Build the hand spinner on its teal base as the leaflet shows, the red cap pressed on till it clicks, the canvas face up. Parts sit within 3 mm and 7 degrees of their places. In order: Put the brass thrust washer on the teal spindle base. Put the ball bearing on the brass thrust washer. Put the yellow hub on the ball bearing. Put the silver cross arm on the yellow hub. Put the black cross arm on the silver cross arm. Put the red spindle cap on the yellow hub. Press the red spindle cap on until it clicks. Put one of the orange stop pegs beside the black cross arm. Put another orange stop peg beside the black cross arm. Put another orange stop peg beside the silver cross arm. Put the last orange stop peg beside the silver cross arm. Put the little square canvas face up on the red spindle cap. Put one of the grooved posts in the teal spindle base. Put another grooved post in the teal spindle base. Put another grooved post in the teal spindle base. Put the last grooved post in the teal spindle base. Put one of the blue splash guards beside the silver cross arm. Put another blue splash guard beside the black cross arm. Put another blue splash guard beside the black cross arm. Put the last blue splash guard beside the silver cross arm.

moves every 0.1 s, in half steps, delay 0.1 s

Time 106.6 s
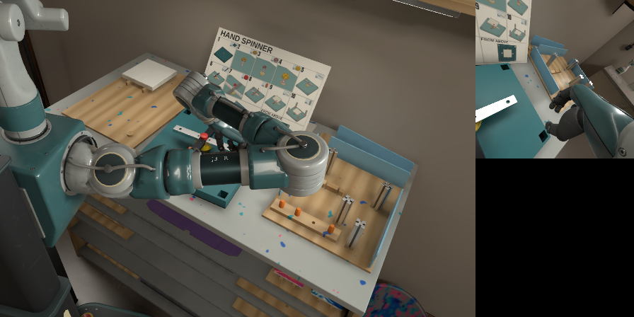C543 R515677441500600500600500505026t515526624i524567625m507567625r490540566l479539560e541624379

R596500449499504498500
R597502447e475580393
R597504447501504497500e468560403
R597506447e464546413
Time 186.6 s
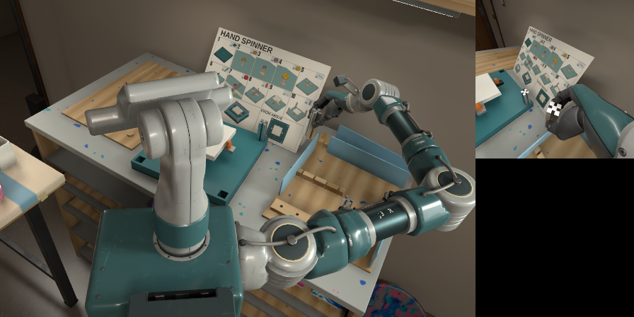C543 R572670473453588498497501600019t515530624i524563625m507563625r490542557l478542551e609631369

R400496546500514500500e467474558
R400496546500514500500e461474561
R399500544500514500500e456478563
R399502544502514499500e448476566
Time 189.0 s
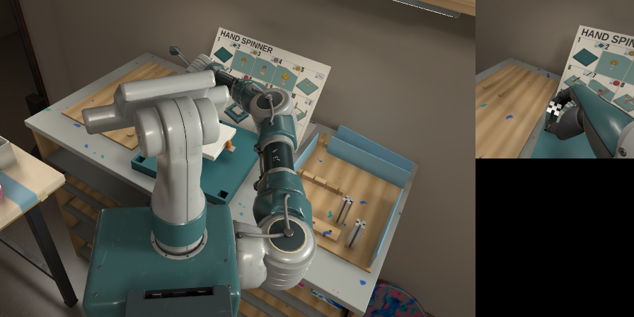C543 R476687522457588519543501590019t516529624i524563625m507563625r490543556l478542551e533630422

hold
R500498496
hold
hold
R498498496
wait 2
R498502496
R498506496500498500500
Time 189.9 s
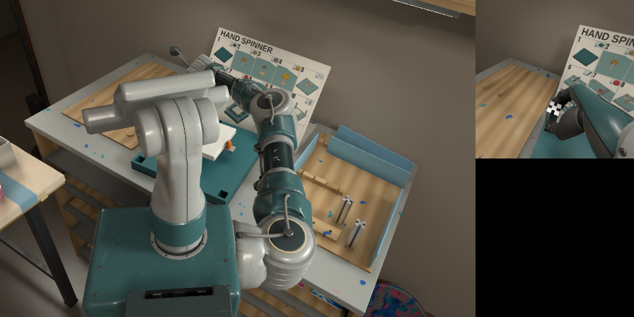C543 R476687522458589519543501590019t516529624i524563625m507563625r490543556l478542551e533630422

R498508496
R500508496502498499500
R501508497502496499500
R501510497
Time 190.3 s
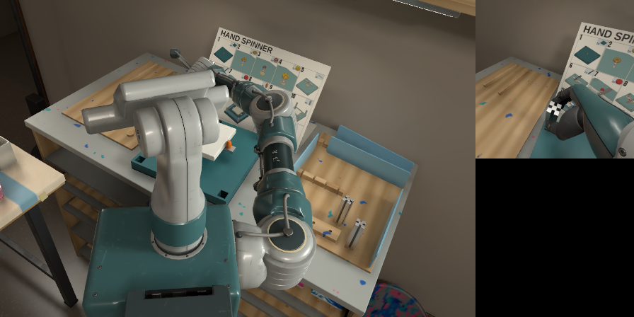C543 R476689522457589519541501591019t516529624i524563625m507563625r490543556l478542551e533631422

R498508496500498500500
R498508496500498500500
R498506496t501516495
R498506496
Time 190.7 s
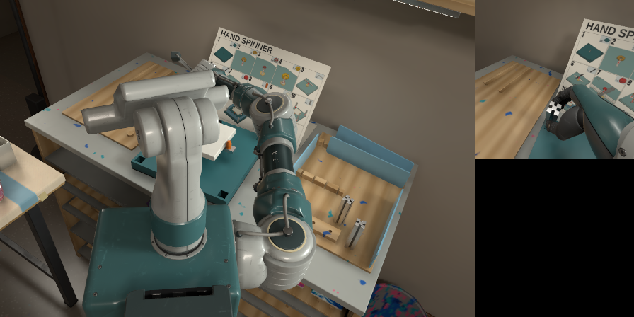C543 R476691523457588518540501592019t516529624i524563625m507563625r490543556l478542551e533633422

R498506496
R498508496
R498508496
R498508496
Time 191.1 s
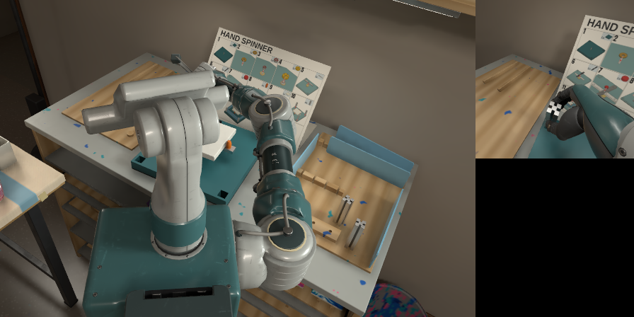C543 R476693523457588518540501592019t516529624i524563625m507563625r490543556l478542551e533634422

R498510495
R498510495
R498510496
R498508496
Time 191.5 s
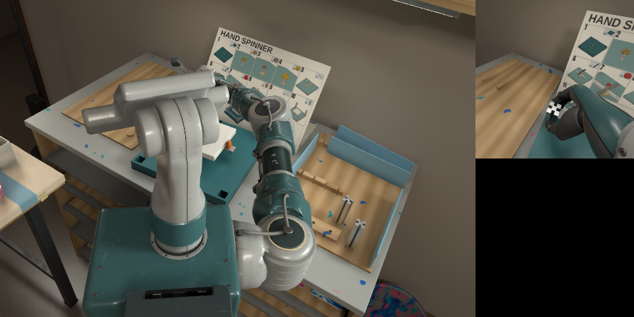C543 R476696523457588518540501592019t516529624i524563625m507563625r490543556l478542551e533636422

R498508496
R500508496
R500508496
R500508496
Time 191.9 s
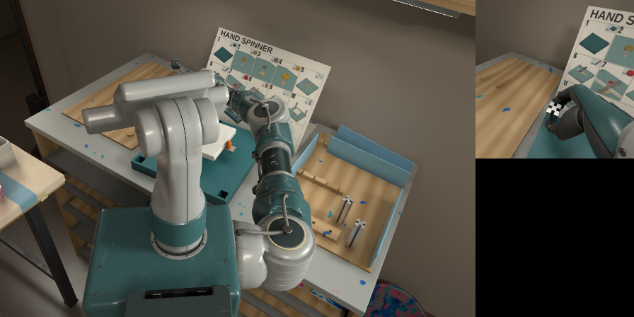C543 R476698523457588518539501592019t516529624i524563625m507563625r490543556l478542551e532637422

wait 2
Rt501512497i499493498m499495498
R498500496t500504499i500498499m500498499
Rt500499500i500501500m500501500
Rt500499500i500501500m500501500
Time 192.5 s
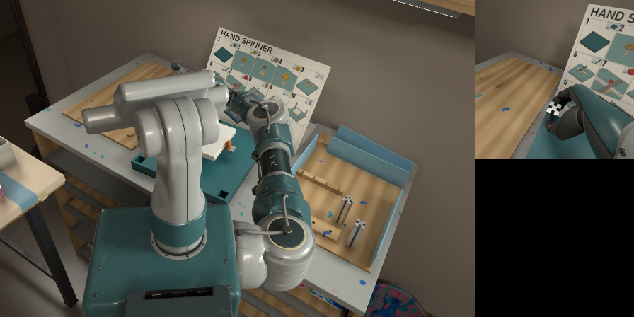C543 R476699523457588518539501592021t516528624i524564625m507564625r490543556l478542551e532638422

Rt500498500i500502500m500502500
Rt500498500i500502500m500502500
Rt500494500i500506500m500506500r500499501l500499501
Ri500506500m500507500r500500503
Rt500497500m500505500r500499504l500499504
Rr500497505l500499503
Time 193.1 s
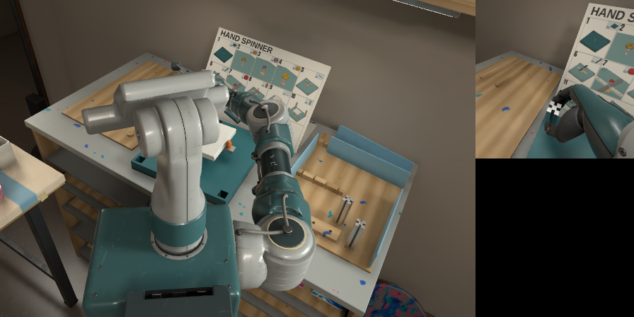C543 R476699523457588518539501592032t516523624i524570625m507570625r490542557l478541551e532638422

Rr500498506l501499506
hold
R498494496r500501503l501499504e493494499
R498482496r500500502l500500502
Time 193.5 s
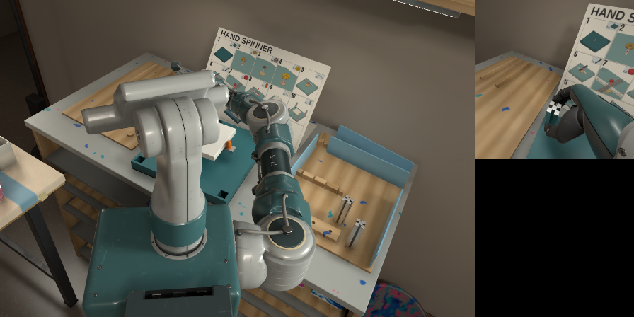C543 R476699523457588518539501592035t516522624i524571625m507572625r490540564l479539557e532638422

R498466495
R500446496i499500500l500500501
R501432493
R511434484499496498500
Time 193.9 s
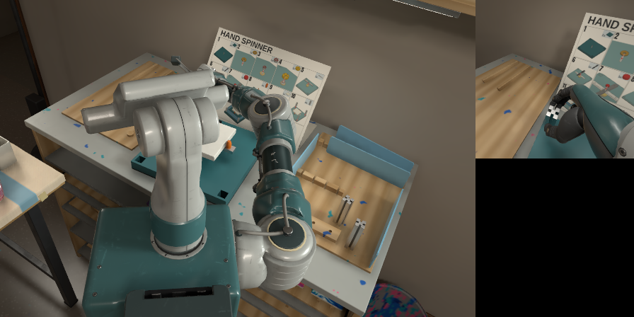C543 R476693523457588518540501592035t516522624i524571625m507572625r490540566l478539559e533633422

R527446471498492496500
R549456452498486495500e580456484
R567462434497480493500e604456474
R578470424498476490500e612466466
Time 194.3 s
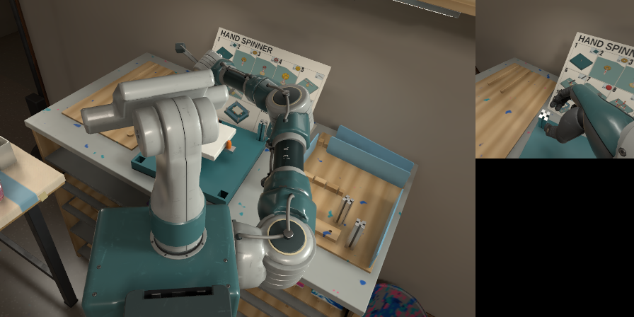C543 R482681517458590515535501594035t516522624i523571625m507572625r490540566l479539560e544624420

R579478422498474490500e609476459
R579482422496474491500e602482453
R579486422496476491500
R579486422497476488500
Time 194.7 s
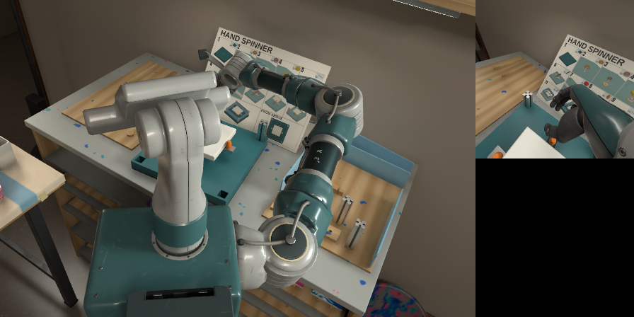C543 R499676501462592507518500598035t516522624i523571625m507572625r490540566l479539560e568618411

R578488420497474488500
R580490419498474490500
R581492421500476489500e580506428
R581494421500476489500
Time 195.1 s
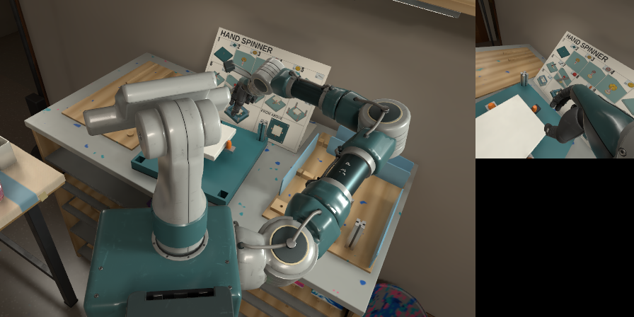C543 R516673485469595500501500600035t516522624i523571625m507572625r490540566l479539560e587618398

R581494421500474489500
R583496420500474489500
R581496421501476488500
R581498421501476488500
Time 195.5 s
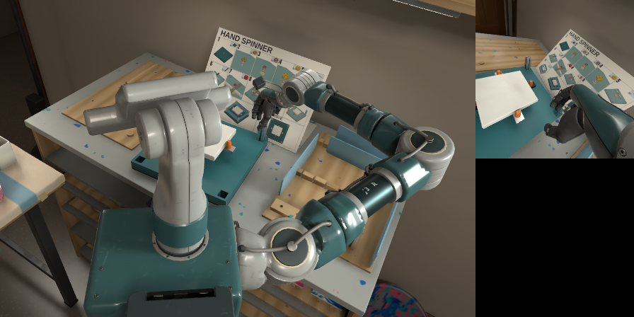C543 R534672469476597496483500599035t516522624i523571625m507572625r490540566l479539560e602621381

R580500419500476491500
R581500421500474491500
R583502420502474490500
R582504418504476489500
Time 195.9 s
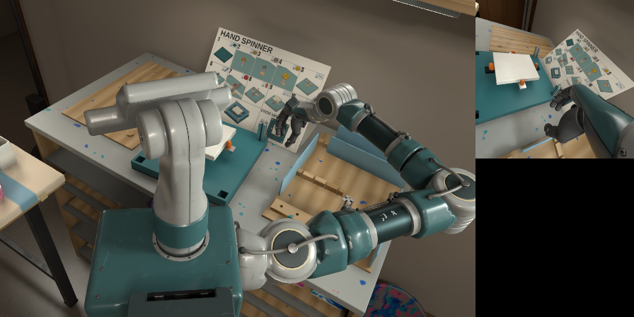C543 R551672452484599494466500594035t516522624i523571625m507572625r490540566l479539560e612630362

R582504418502476490500
R580506419502476490500e508550414
R581510421504476489500e502558414
R581514421504476489500
